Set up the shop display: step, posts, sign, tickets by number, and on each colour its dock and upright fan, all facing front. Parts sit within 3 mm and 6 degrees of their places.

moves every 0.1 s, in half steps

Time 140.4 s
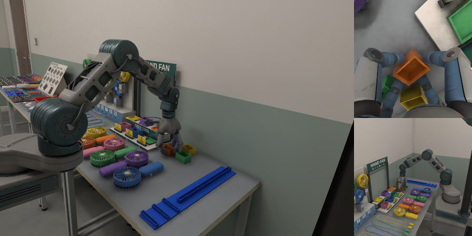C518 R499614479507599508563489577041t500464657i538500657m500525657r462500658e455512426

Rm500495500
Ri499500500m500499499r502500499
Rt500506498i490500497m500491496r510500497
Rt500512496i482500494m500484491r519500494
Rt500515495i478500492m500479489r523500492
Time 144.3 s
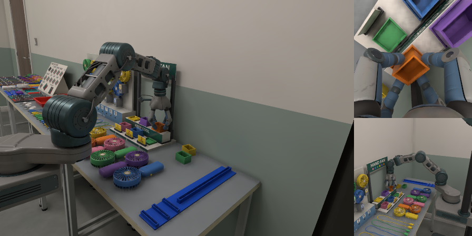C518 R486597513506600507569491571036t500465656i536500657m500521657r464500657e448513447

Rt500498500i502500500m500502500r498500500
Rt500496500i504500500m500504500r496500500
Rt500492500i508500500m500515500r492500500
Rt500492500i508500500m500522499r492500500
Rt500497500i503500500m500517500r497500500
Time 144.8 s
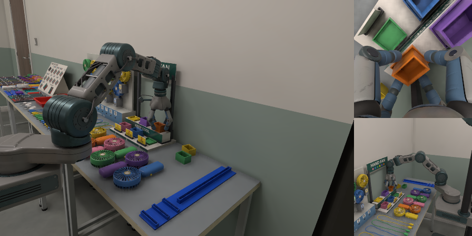C518 R486598513505600506569492571058t500457657i543500657m500534657r457500657e449514448

hold
R505486504t500501501m500509501
R505466504m500510501
R505454504m500510500
R503456505m500510500
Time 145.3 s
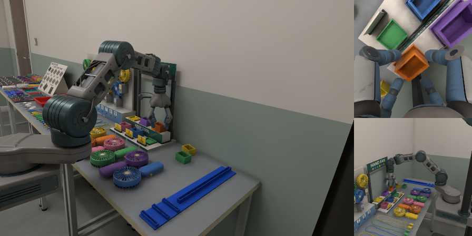C518 R485593512505600506569492572064t500457658i544500657m500540657r456500657e448512447

R503470505m500510500
R506482505m500510500
Rm500510500
Rm500510500
Rm500511500
R498490499
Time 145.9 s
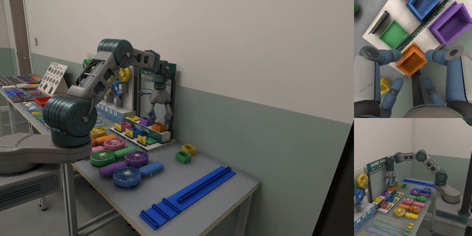C518 R485590512505600506569492572066t500457658i544500657m500542657r456500657e447511446

R483484483m500511500
R472480471
R472482468m500498500
R480488478m500493500
Rm500493500
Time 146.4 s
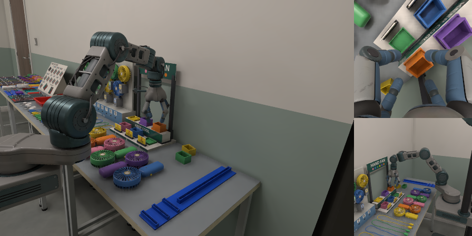C518 R479586506505600507570491571073t500457658i544500657m500549657r456500657e443506439

R497498497m500495500
hold
hold
hold
R481500476501502498500t500494500i506500501m500506500r494500501
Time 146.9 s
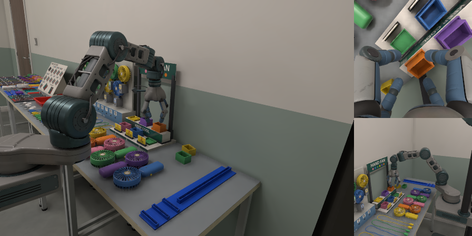C518 R479586505505600506570492571069t500457658i544500657m500544657r456500657e443505439

R466502448504506495500t500485500i515500501m500515500r485500501
R485504422517518486500i514500500e465466398
R519510409531532476500m500509500
R549514408542540472500
R562516416547542472500
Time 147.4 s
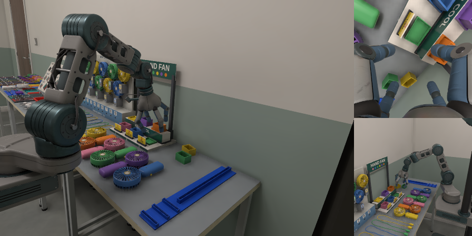C518 R482588485527593526580463547097t500442658i558500657m500558658r442500658e435497413

R570518423550542474500
R574516424553540477500
R584512434556536479500
R595510449559534482500
R603512464560530485500
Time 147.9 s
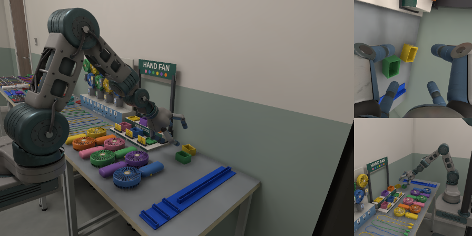C518 R505591469556564552578438492097t500442658i558500657m500558658r442500658e434497397

R600514477553524487500e559546505
R571528487536514491500
R536540494517506496500
R514530499507502498500
R504512501
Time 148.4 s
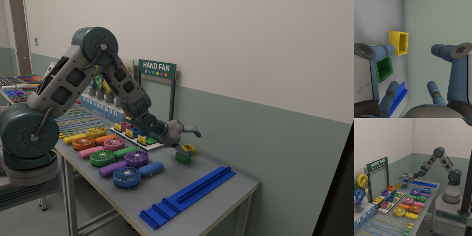C518 R518597466565548559573438471097t500442658i558500657m500558658r442500658e445506400

hold
hold
hold
hold
R502522501
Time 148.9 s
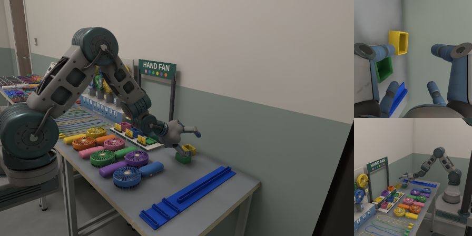C518 R518597466565548559573438471097t500442658i558500657m500558658r442500658e445506400

R502542501
R502546501
R500534500
R498518499
hold
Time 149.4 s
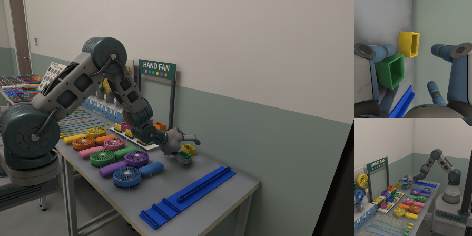C518 R518606466565548559573438471097t500442658i558500657m500558658r442500658e450511404

hold
R500500500
hold
Rt500511500i489500500m500489500r511500500
Rt500503500i495500500m500495500r505500500
Rt500503500i496500500
Ri495500500m500495500
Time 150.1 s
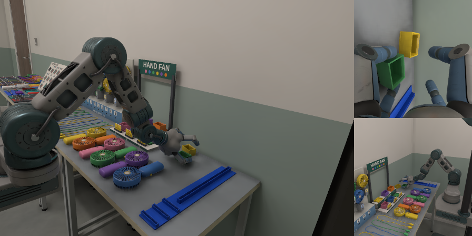C518 R518606466565548559573438471087t500447658i552500657m500553658r446500658e450511404

hold
Ri495500500m500495500
Rt500505499i496500499m500496499r507500499
Rt500509499i491500498m500491498r514500498
Rt500511498i487500497m500487497r518500497
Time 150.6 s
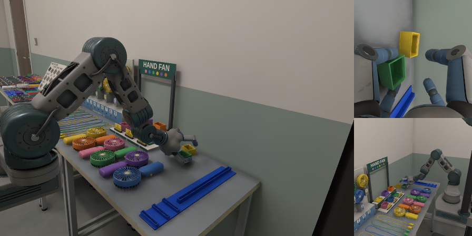C518 R518606466565548559573438471074t500450657i543500656m500543657r449500658e450511404

hold
hold
Ri499500500m500498500r514500497
R499486502t500506499i503500501m500503501r512500498
R497460503t500505499i505500501m500505501r509500498
